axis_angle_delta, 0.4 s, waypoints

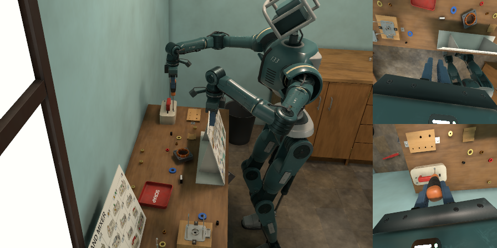R 548 -276 234, 0 -2 -100, 6 100 -2, 29. L 428 298 371, 0 0 -100, -32 -95 0, 13. Base. Camera 684 1620 1275, -9 -82 -56, -99 10 2

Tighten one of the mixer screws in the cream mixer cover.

right position: 0.0 -0.2 -0.4; rotation: 0.00 -0.02 -1.00 29.9; gripper: 0.0
left position: 0.0 0.0 0.0
